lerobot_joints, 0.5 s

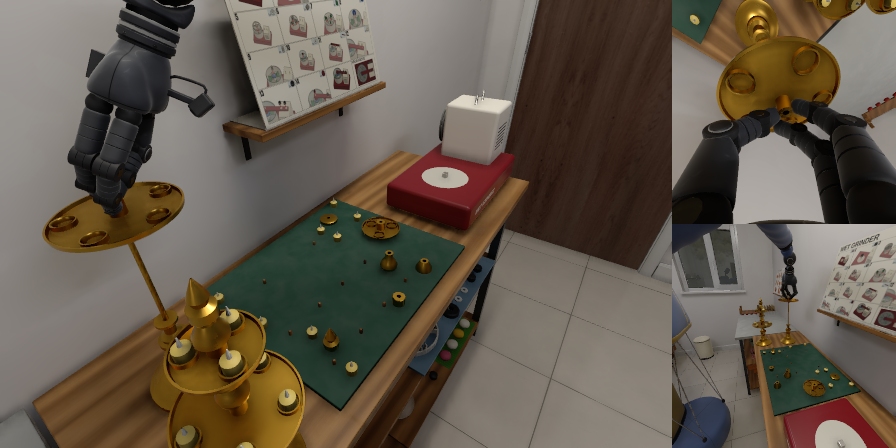R joints 114 31 -105 95 -53 19 38, 881 16 1163, 21 48 -86, -60 75 27, 1, tips 0 -16 177, 15 18 178, -15 -4 173. Torso joints 685. Base. Camera 421 186 1373, 47 -67 -57, -84 -55 -5
{"j1.pos": 113.6, "j2.pos": 30.9, "j3.pos": -104.8, "j4.pos": 94.8, "j5.pos": -53.0, "j6.pos": 19.0, "j7.pos": 38.2, "grip.pos": 1, "thumb_x.pos": 0.0, "thumb_y.pos": -16.1, "thumb_z.pos": 176.5, "index_x.pos": 15.2, "index_y.pos": 18.1, "index_z.pos": 178.3, "middle_x.pos": -15.2, "middle_y.pos": -3.6, "middle_z.pos": 173.1, "t1.pos": 685.0, "forward.pos": 0.0, "left.pos": 0.0, "turn_left.pos": 0.0}

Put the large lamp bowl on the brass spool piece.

{"j1.pos": 112.9, "j2.pos": 31.0, "j3.pos": -104.8, "j4.pos": 95.1, "j5.pos": -52.7, "j6.pos": 18.4, "j7.pos": 38.1, "grip.pos": 0, "thumb_x.pos": 0.0, "thumb_y.pos": 0.8, "thumb_z.pos": 168.8, "index_x.pos": 15.2, "index_y.pos": -4.6, "index_z.pos": 168.4, "middle_x.pos": -15.2, "middle_y.pos": -6.5, "middle_z.pos": 171.6, "t1.pos": 685.2, "forward.pos": 0.0, "left.pos": 0.0, "turn_left.pos": 0.0}
